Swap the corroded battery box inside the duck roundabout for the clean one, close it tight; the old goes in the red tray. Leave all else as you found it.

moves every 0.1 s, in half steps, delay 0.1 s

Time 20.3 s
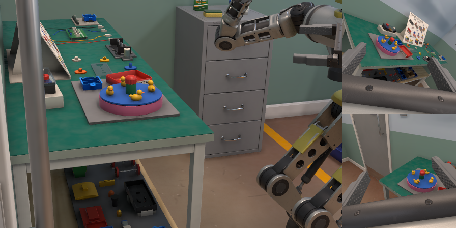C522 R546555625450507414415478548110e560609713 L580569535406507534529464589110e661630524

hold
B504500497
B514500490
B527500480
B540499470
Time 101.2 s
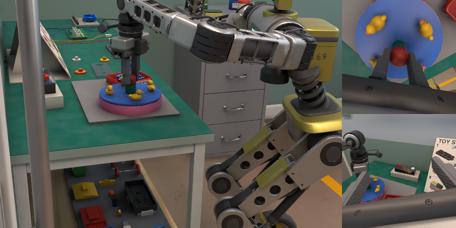C522 R490555646427507432433478571110e530609726 L479611579500600500571500571030e529569529

L500506500500614500500e498506500
L500506502500614500500
L500506502500614500500
L500506502500614500500
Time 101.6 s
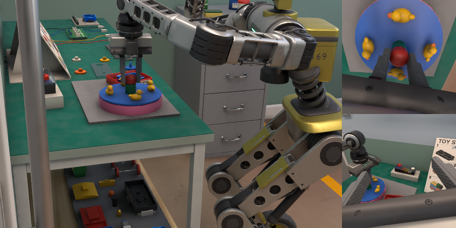C522 R490555646427507432433478571110e530609726 L479611579500600500600500496030e529571529

L500506502500614500500
L500506502500614500500
L500506502500614500500e502502498
L500506502500614500500
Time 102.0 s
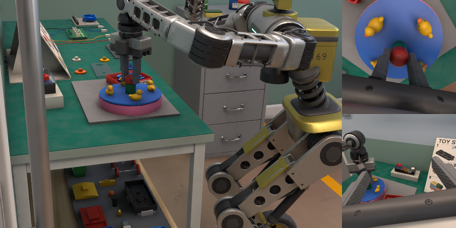C522 R490555646427507432433478571110e530609726 L479611579500600500565500424030e528572529

L500506500500614500500
L500506500500614500500
L500506500500586500500
L500506500500542500500
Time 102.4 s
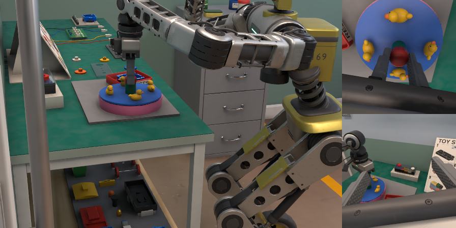C522 R490555647427507432433478571110e530609726 L479611579500600500496500400030e528573529

hold
hold
L500500500
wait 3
L500500500500500500513
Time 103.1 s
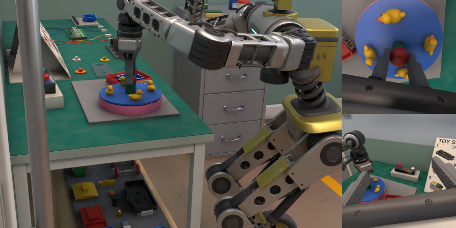C522 R490555646427507432433478571110e530609726 L479611579500600500491500400030e528573529

hold
hold
hold
L500500500500494500500
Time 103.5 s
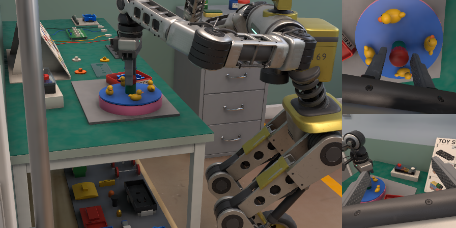C522 R490555646427507432433478571110e530609726 L479611579500600500491500400043e528573529

L500500500500458500500
L500500500500414500500
L500500500500390500500
L500500500500384500500
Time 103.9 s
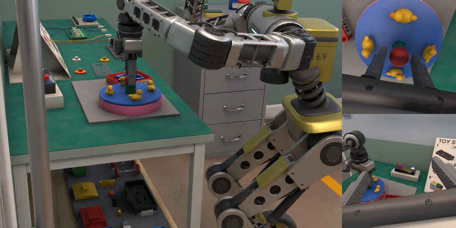C522 R490555646427507432433478571110e530609726 L479611579500600500542500409043e528572529

L500500500500382500500
L500500500500382500500
L500500500500384500500e504490498
L500500500500384500500
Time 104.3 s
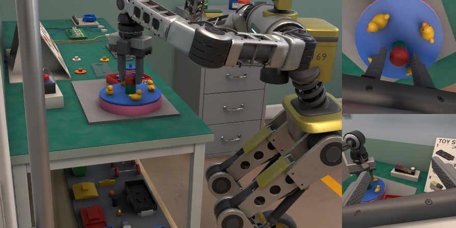C522 R490555646427507432433478571110e530609726 L479611579500600500596500472043e528571529

L500500500500384500500
L500500500500382502500
L500500500500382502500
L500500500500384500500
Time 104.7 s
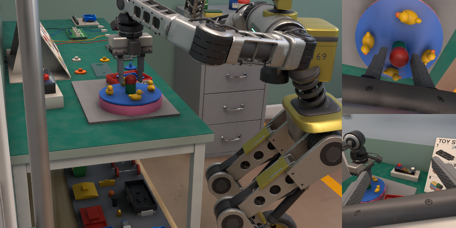C522 R490555646427507432433478571110e530609726 L479611579500600500584500554043e529570529

L500502500500384500500
L500500500500384500500e504486500
L500500500500382500500
L500500500500382500500
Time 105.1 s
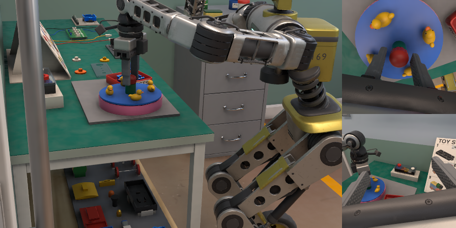C522 R490555646427507432433478571110e530609726 L479611579500600500514500599043e529568529

L500500500500384500500
L500500500500384500500
L500500500500384500500
L500500500500384500500
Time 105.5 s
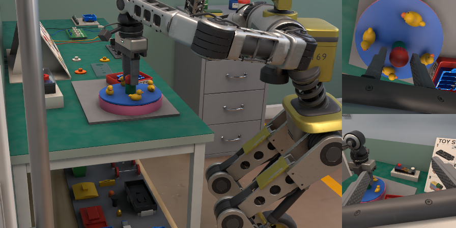C522 R490555646427507432433478571110e530609726 L479611579500600500435500576043e530567529

L500500500500382500500
L500500500500388500500
L500500500500426500500
L500500500500470500460
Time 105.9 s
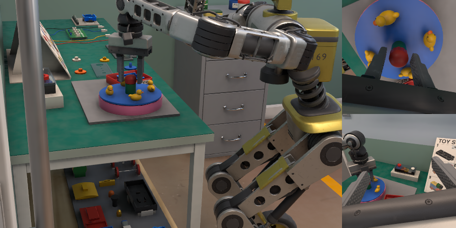C522 R490555646427507432433478571110e530609726 L479611579500600500401500513043e530566529

L500500500500494500460
L500500500500500500470
hold
L500500500500504500500
L500506500500518500500e502494500
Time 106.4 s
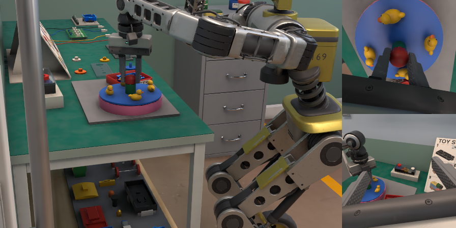C522 R490555646427507432433478571110e530609726 L479611579500600500401500510030e530566529

L500510500500538500500
L500512500500570500500
L500512500500600500500
L500512500500616500500
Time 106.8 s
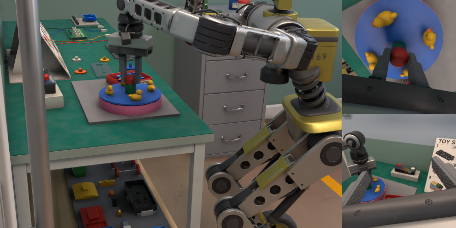C522 R490555646427507432433478571110e530609726 L479612579500600500411500546030e530566529

L500512500500618500500
L500512500500618500500
L500512500500620500500
L500512500500620500500
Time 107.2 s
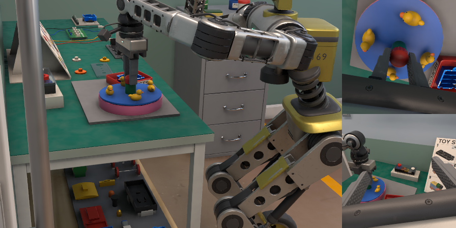C522 R490555646427507432433478571110e530609726 L479612579500600500476500597030e529568529

L500512500500618500500
L500512500500618500500
L500512500500620500500e500506498
L500512500500620500500
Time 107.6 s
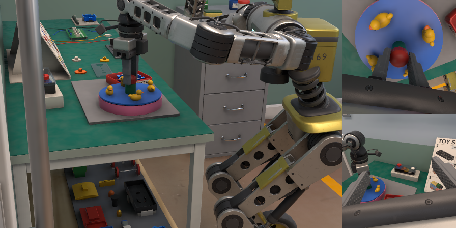C522 R490555647427507432433478571110e530609726 L479612579500600500558500582030e529570529

L500512500500618500500
L500512500500618500500
L500512500500620500500
L500512500498620500500
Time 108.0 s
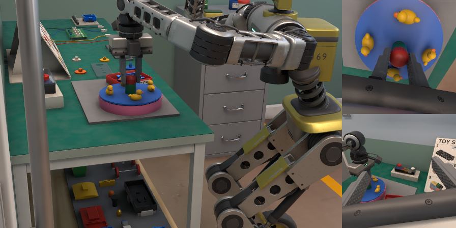C522 R490555646427507432433478571110e530609726 L479612579500600500600500510030e529571529

L500512500498620500500
L500512500500618500500
L500512500500618500500
L500512500500620500500e500506498
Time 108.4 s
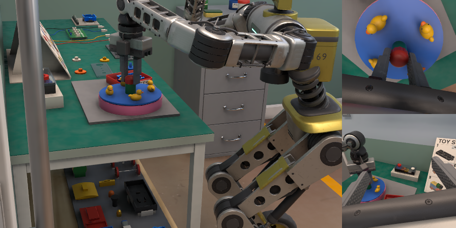C522 R490555646427507432433478571110e530609726 L479612579500600500573500431030e528573529

L500512500500618500500e500506498
L500512500500600500500e502502498
L500512500500578500500e500504500
L500512500498550498500e500504500
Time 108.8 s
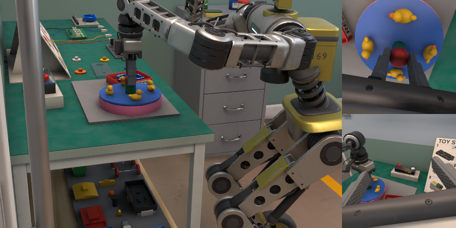C522 R490555647427507432433478571110e530609726 L479612579499600500507501400031e529573529

Le498508500
hold
hold
L500500500500500500500
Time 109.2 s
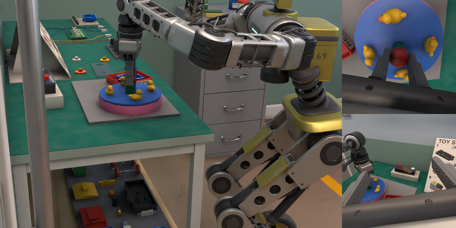C522 R490555646427507432433478571110e530609726 L479612579500600500493500400030e528573529

hold
hold
hold
L500500500500500500518
